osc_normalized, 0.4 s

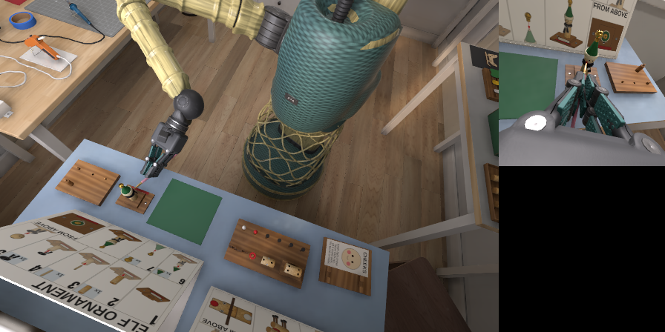R 753 -128 69, 84 9 -53, 12 -99 1, 5. Base. Camera 825 258 734, -39 -24 -89, -66 75 8

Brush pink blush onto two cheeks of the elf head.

[0.016, 0.008, -0.005, 0.000, 0.000, 0.000, 1.00, 0.000, 0.000, 0.000]
